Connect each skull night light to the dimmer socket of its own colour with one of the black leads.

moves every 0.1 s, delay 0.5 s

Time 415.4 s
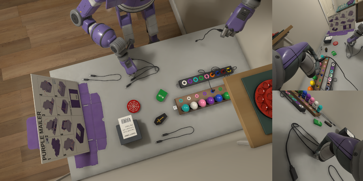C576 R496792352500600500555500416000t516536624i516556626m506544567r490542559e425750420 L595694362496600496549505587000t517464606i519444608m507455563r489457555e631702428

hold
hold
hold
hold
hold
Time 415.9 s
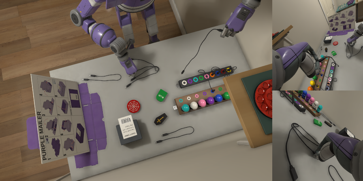C576 R496792352500600500555500416000t516536624i516556626m506544567r490542559e425750420 L595694362495600496549505587000t517464606i519444608m507455563r489457555e631702428

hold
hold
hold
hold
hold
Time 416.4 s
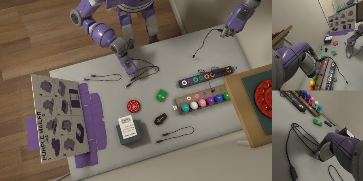C576 R496792352500600500555500416000t516536624i516556626m506544567r490542559e425750420 L595694362496600496549505587000t517464606i519444608m507455563r489457555e631702428

Rt500508497
hold
hold
hold
hold
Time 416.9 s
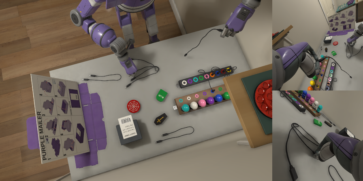C576 R496792352500600500555500416000t516536624i516556626m506544567r490542559e425750420 L595694362496600496549505587000t517464606i519444608m507455563r489457555e631702428

hold
hold
hold
hold
hold
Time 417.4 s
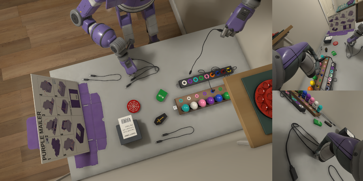C576 R496792352500600500555500416000t515536624i516556626m506544567r490542559e425750420 L595694362495600496549505587000t517464606i519444608m507455563r489457555e631702428

hold
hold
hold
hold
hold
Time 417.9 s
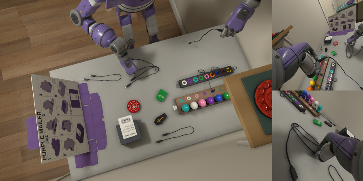C576 R496792352500600500555500416000t515536624i516556626m506544567r490542559e425750420 L595694362496600496549505587000t517464606i519444608m507455563r489457555e631702428

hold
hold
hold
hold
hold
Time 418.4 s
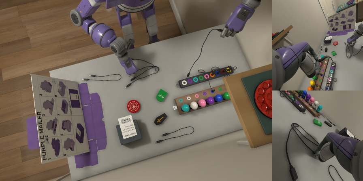C576 R496792352500600500555499416000t515536624i516556626m506544567r490542559e425750420 L595694362495600496549505587000t517464606i519444608m507455563r489457555e631702428

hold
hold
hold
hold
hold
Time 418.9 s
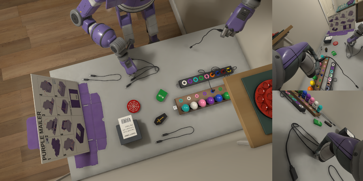C576 R496792352500600500555500416000t515536624i516556626m506544567r490542559e425750420 L595694362496600496549505587000t517464606i519444608m507455563r489457555e631702428

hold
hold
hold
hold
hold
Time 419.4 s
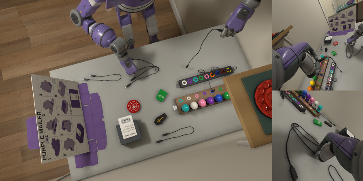C576 R496792352500600500555499416000t515536624i516556626m506544567r490542559e425750420 L595694362496600496549505587000t517464606i519444608m507455563r489457555e631702428

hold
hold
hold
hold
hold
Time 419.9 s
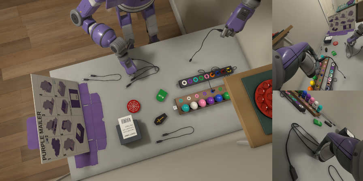C576 R496792352500600500555499416000t515536624i516556626m506544567r490542559e425750420 L595694362496600496549505587000t517464606i519444608m507455563r489457555e631702428

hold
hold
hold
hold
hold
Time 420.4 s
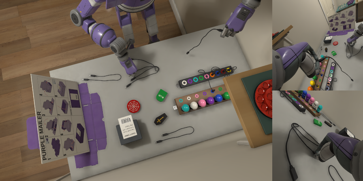C576 R496792352500600500555499416000t515536624i516556626m506544567r490542559e425750420 L595694362496600496549505587000t517464606i519444608m507455563r489457555e631702428

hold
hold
R500500500500500500500
hold
hold
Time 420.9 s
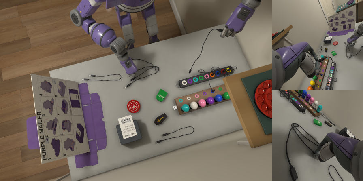C576 R496792352500600500555499416000t515536624i516556626m506544567r490542559e425750420 L595694362496600496549505587000t517464606i519444608m507455563r489457555e631702428

hold
Rt501505499i501494498 Lt502491496
R500502500t500501500i500499500
R499502501501500501500t500499500i500501500
R499502501t500499500i500502500
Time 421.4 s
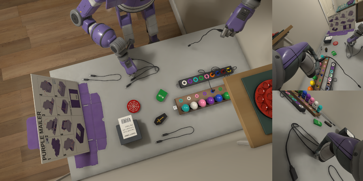C576 R496792352500600500555499416000t515537624i516556626m506544567r490542559e425750420 L595694362496600496549505587000t517464606i519444608m507455563r489457555e631702428

Rt500498500i500502500
Rt500497500i499503500
Rt500493500i499509500m500500502r500499502
Rt500492500i499512499r500499504
Rt500495500i499512499m500501503r500499505
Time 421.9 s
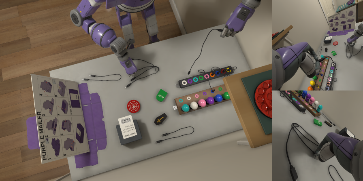C576 R496792352500600500555500416001t515535624i516558626m506544567r490542559e425750420 L595694362496600496549505587000t518464607i519444608m507455563r489457555e631702428

Rt500499500i499510499m500500502r500499504
Rm500500502
Rt500503500i500501500m500499504r500500502
Rt501510498i501491499m500499501r500500499
Rt501516495i502484497m500500497r500500497
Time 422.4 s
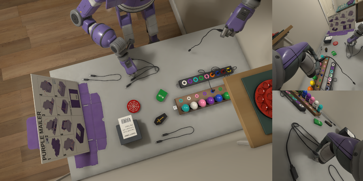C576 R496792352500600500555500416013t515528624i515566625m506544570r490541563e425750420 L595694362496600496549505587000t518464607i519444608m507455563r489457555e631702428

Rt501516495i502484496m500500497r500500497 L499501499
Rt501509497m500500497r500500497 L496504499
R501497500t500502500i500498500m500500497r500500497 L491509499
R502488499t500497502i500503502 L485516497
R505478497t500498501m500500497r500501497 L478522496
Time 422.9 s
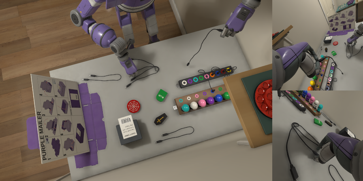C576 R496792352499600501555501416002t516536623i516563623m506543572r490540564e425750420 L595694362496600496549505587000t518464607i519444608m507455563r489457555e631702428

R510473492500499500500t499488503i498506503m500500501r500501500 L473528495
R513472487500497501500t499489502i498505501m500500507r500499506 L470531495
R514474482499495501500i499503501r500499506 L468533495
R512478479499494501500r500500505 L468533494
R509482477499493501500 L469531494500499501500
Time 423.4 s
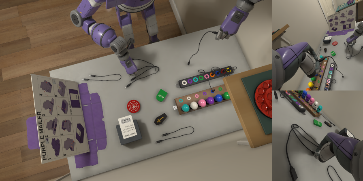C576 R497788351500600500555500416000t516539622i516561624m507544567r490541560e425751417 L589700361496600496549505587000t518464607i519444608m507455563r489457555e630706427

R506483475499493502500r500500501 L468532495
R502484474499493502500 L469532495
R499484473499492502500 L469532495499500500500
R495484472499491502500 L469532495
R492484471499491502500 L469531495
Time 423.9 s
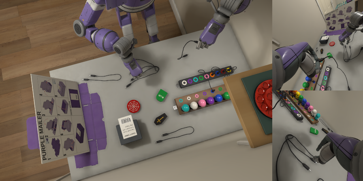C576 R503775342498600499562500422012t515528624i515566626m507543573r490540566e430752400 L572717358495600497549505587000t518464607i519444608m507455563r489457555e626716424

R488484470499491502500 L468532495
R485483471499491502500 L468532494
R481482473499491502500 L469531494500499500500
R477481473499490502500 L469532495
R474480475499490502500 L469531495
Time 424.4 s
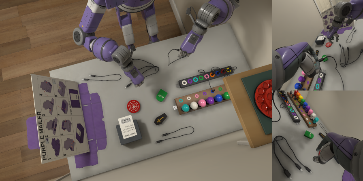C576 R501766327494600496573502432012t515528624i515566626m507543574r490540566e431746385 L555734356495600496548506587000t518464607i519444608m507455563r489457555e618726420

R474481479499491502500 L472528496
R476481482498492502500 L475526496
R481484487499494502500 L480521496
R488489491499496501500 L486514498
R493493494500497501500 L491509499
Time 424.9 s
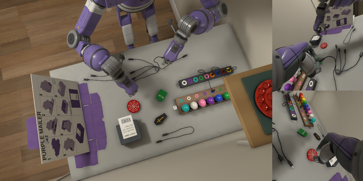C576 R491756312491599494584504446012t515528624i515566626m507543574r490540566e426736375 L539751353495600496548506588000t518464607i519444607m507455563r489457555e607737417

hold
hold
hold
hold
hold
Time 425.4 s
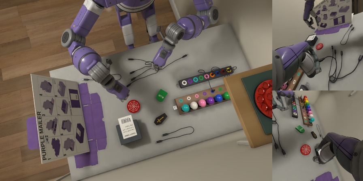C576 R482749306489599491589506455012t515528624i515566626m507543574r490540566e423729372 L529761351495600496548506588000t518464607i519444607m507455563r489457555e599742416

hold
R500500500
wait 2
R503500502499498499500 L501500500499498502500
R507499506498495497500e502506503 L503499499498497505500
R514497511498491495500 L505499499498495509500
R520496516497486493500 L508499499497493513500
R525494521496482490500 L509499498496491516500
R529493525496481489500 L511499498495490518500
R532492527495480489500 L511499498495489519500
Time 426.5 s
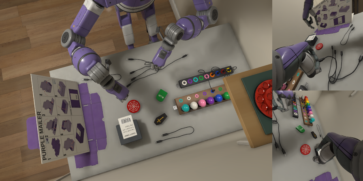C576 R482749306490599490590505457012t515528624i515566626m507543574r490540566e423730372 L529761351493600495546508588000t518464607i519444607m507455563r489457555e600743418

R532491527495480490500 L511499498495490518500
R532491527496480489500 L510499498495490518500
R532491526496481489500 L510499498495489519500
R532492526496481490500e518513500 L511500498495489519500
R532492527496481490500 L512500497495489519500
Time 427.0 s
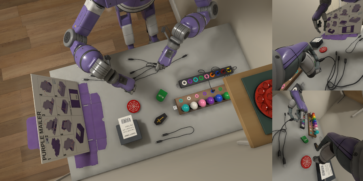C576 R496746316510598483598488485012t515528624i515566626m507543574r490540566e425735375 L533760350468594486528524593000t518464607i519444607m507455563r489457555e603748433

R532493526496480489500 L511500497495489520500
R533494524496480489500 L510500498495488521500
R532497522495480489500 L511500498495487522500t501491495i502509495
R531500521495481489500 L511501497494487523500
R527505515497485492500 L510501498494488522500
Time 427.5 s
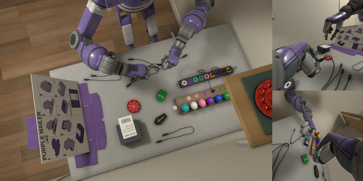C576 R514741331534592482593470522012t515528624i515566626m507543574r490540566e433741375 L537759348443576469499537593000t518464607i519444607m507455563r489457555e601753449

R522509509498489495500 L509500498495489519500
R515511504499494497500 L506500498497492514500
R509510501 L503501499498495508500
R504505500
L500501500500499501500
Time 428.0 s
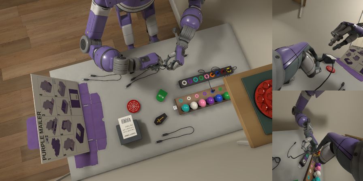C576 R532739343557582491571457556012t515528624i515566626m507543574r490540566e445747374 L543758346427545449463538585000t518464607i520444608m507455563r489457555e589759462

L500500500
hold
hold
hold
hold
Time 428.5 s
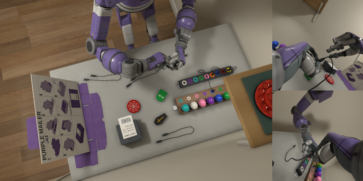C576 R538743345560580494565455561012t515528624i515566626m507543574r490540566e449748374 L545757345426530439448533579000t518464606i520444608m507455563r489457555e583761466

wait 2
R502503500501501500500
R504505500502503500500
R507509499503506501500
R509512499504508501500
R509515502505509501500
R508516504504508501500
R505513505502505501500
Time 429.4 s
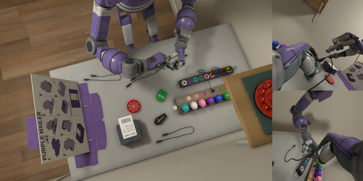C576 R539744345560580494566454559012t515528624i515566626m507543574r490540566e449749375 L545757345426530439448533579000t518464606i520444608m507455563r489457555e583761466

R502508505
R501504503
hold
hold
hold
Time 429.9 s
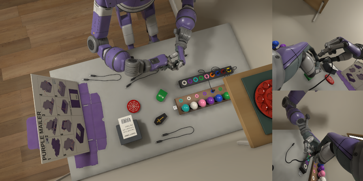C576 R543751346557582492574452547012t515528624i515566626m507543574r490540566e450752380 L545757345426530439448533579000t518464606i520444608m507455563r489457555e583761466

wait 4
Rt500504500i500495500
Rt500505500i500494500
Rt500505500i500493500
Rt500505500i501493500
Rt500505500i501493500
Rt500505500i500496500
Rt500503500i500499499
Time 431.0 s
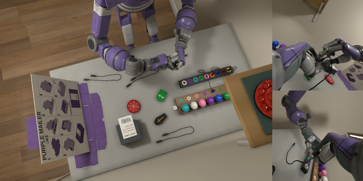C576 R543752346557582492575452547009t515529624i515564626m507543574r490540566e449753381 L545757345426530439448533579000t518464606i520444608m507455563r489457555e583761466

Rt501507498i502490497
Rt501513495i503483494m500500497r500500497
Rt502519493i504477492
Rm500500497r500500497
Rm500500497r500500497
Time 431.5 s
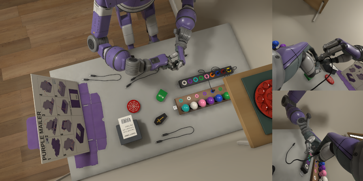C576 R543752346557582492574452547001t515535625i516558627m507543574r490540566e449753381 L545757345426530439448533579000t518464606i520444608m507455563r489457555e583761466

Rm500500497r500500497
Rm500500497r500500497
hold
Rm500500497r500501497
hold
